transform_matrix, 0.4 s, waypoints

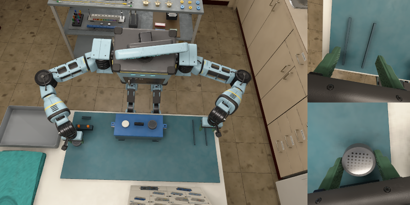R 473 -401 54, 1 0 -100, 1 -100 0, 58. L 405 393 166, 0 -1 -100, -2 -100 1, 68. Base. Camera 892 14 1358, -48 4 -88, -2 100 5
right matrix: 1.000 0.006 0.005 0.473 0.006 -1.000 -0.003 -0.401 0.005 0.003 -1.000 0.054; gripper: 0.058
left matrix: 1.000 -0.021 0.003 0.405 -0.021 -1.000 -0.006 0.393 0.003 0.006 -1.000 0.166; gripper: 0.068
base: 0.000 0.000 0.000

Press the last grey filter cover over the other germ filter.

right matrix: 1.000 0.006 0.007 0.432 0.006 -1.000 -0.001 -0.273 0.006 0.001 -1.000 0.104; gripper: 0.048
left matrix: 1.000 -0.021 0.003 0.405 -0.021 -1.000 -0.006 0.393 0.003 0.006 -1.000 0.165
